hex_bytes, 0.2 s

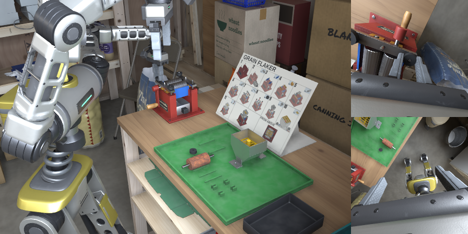R -50 310 968, 0 100 0, -18 0 -98, 110. L -111 653 1606, 0 100 0, -63 0 77, 27. Base. Camera 817, -2 48 88, 100 5 0

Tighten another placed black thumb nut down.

8008008008008008000008018008007F67EF80EFFF800800800
